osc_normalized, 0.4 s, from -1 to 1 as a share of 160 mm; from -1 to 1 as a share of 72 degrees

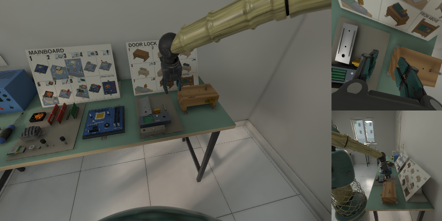R 744 80 936, 31 -2 -95, 35 -93 13, 53. Camera 132 13 1342, 73 12 -68, 16 -99 0

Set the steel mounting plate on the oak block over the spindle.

[-0.132, 0.579, -0.169, -0.085, 0.086, -0.014, 0.05]
